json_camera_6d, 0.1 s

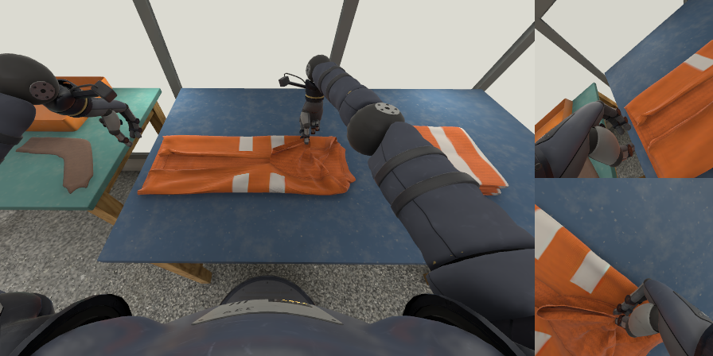R 137 -132 672, 0 100 6, 0 -6 100, 0, tips 15 39 125, 25 47 125, 7 50 127, -10 43 56, -22 42 51. L -375 -111 521, -1 65 76, -1 76 -65, 21, tips 15 -29 124, 24 -65 126, 6 -65 125, -10 -40 66, -21 -39 60. Base. Head 0 55. Camera 1316, 0 -57 -82
{"right": {"position": [0.137, -0.132, 0.672], "rotation": [-1.000, 0.002, 0.004, 0.004, -0.062, 0.998], "gripper": 0.000, "thumb": [0.015, 0.039, 0.125], "index": [0.025, 0.047, 0.125], "middle": [0.007, 0.050, 0.127], "ring": [-0.010, 0.043, 0.056], "little": [-0.022, 0.042, 0.051]}, "left": {"position": [-0.375, -0.111, 0.521], "rotation": [1.000, 0.010, -0.002, -0.009, 0.764, -0.645], "gripper": 0.021, "thumb": [0.015, -0.029, 0.124], "index": [0.024, -0.065, 0.126], "middle": [0.006, -0.065, 0.125], "ring": [-0.010, -0.040, 0.066], "little": [-0.021, -0.039, 0.060]}, "base": [0.000, 0.000, 0.000], "head": [-0.001, 0.961]}

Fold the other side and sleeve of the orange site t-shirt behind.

{"right": {"position": [0.137, -0.132, 0.672], "rotation": [-1.000, 0.001, 0.004, 0.004, -0.062, 0.998], "gripper": 0.000, "thumb": [0.016, 0.046, 0.121], "index": [0.023, 0.052, 0.125], "middle": [0.007, 0.053, 0.124], "ring": [-0.010, 0.040, 0.062], "little": [-0.021, 0.040, 0.056]}, "left": {"position": [-0.375, -0.111, 0.520], "rotation": [1.000, 0.010, -0.002, -0.009, 0.764, -0.645], "gripper": 0.021, "thumb": [0.015, -0.029, 0.124], "index": [0.024, -0.065, 0.126], "middle": [0.006, -0.065, 0.125], "ring": [-0.010, -0.040, 0.066], "little": [-0.021, -0.039, 0.060]}, "base": [0.000, 0.000, 0.000], "head": [-0.001, 0.961]}
